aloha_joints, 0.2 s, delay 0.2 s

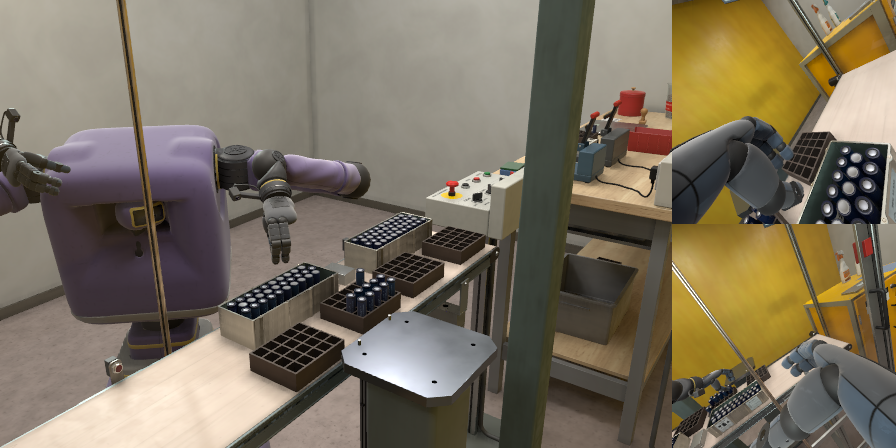R joints 81 41 -28 133 -102 76 -74, 423 -81 1191, -8 91 -42, 100 6 -7, 83, tips 17 -11 104, 26 92 107, 7 92 107. L joints 91 69 -61 122 -129 81 -120, 557 343 1050, 29 4 -96, -94 -17 -29, 28, tips 17 -18 105, 26 -62 106, 7 -62 106. Torso joints 252. Camera 1666 330 1529, -93 11 -35, 12 99 -2
[1.582, 1.207, -1.062, 2.133, -2.249, 1.410, -2.099, 0.34, 0.017, -0.018, 0.105, 0.026, -0.062, 0.106, 0.007, -0.062, 0.106, 1.411, 0.721, -0.487, 2.329, -1.772, 1.325, -1.292, 1.00, 0.017, -0.011, 0.104, 0.026, 0.092, 0.107, 0.007, 0.092, 0.107, 0.252]

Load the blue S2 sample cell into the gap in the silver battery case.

[1.573, 1.234, -1.035, 2.202, -2.476, 1.318, -2.027, 0.33, 0.017, -0.019, 0.105, 0.026, -0.062, 0.106, 0.007, -0.062, 0.107, 1.410, 0.720, -0.488, 2.328, -1.772, 1.325, -1.293, 1.00, 0.017, -0.011, 0.104, 0.026, 0.092, 0.107, 0.007, 0.092, 0.107, 0.252]
